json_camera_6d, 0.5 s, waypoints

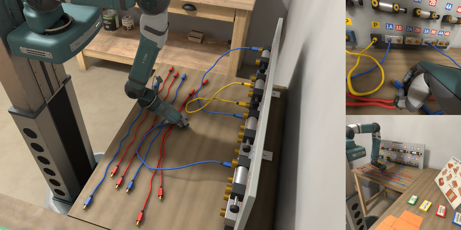R 34 25 1204, 41 34 84, 65 54 -54, 12, tips 18 28 106, 18 66 108, 7 44 75. Base. Camera 874, 0 -71 -71
{"arm": {"position": [0.034, 0.025, 1.204], "rotation": [0.636, -0.772, -0.002, 0.651, 0.538, -0.535], "gripper": 0.012, "thumb": [0.018, 0.028, 0.106], "index": [0.018, 0.066, 0.108], "middle": [0.007, 0.044, 0.075]}, "base": [0.000, 0.000, 0.000]}

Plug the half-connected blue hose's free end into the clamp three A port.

{"arm": {"position": [0.032, 0.040, 1.201], "rotation": [0.652, -0.757, -0.038, 0.616, 0.558, -0.555], "gripper": 0.012, "thumb": [0.017, 0.028, 0.106], "index": [0.018, 0.066, 0.108], "middle": [0.007, 0.044, 0.075]}, "base": [0.000, 0.000, 0.000]}
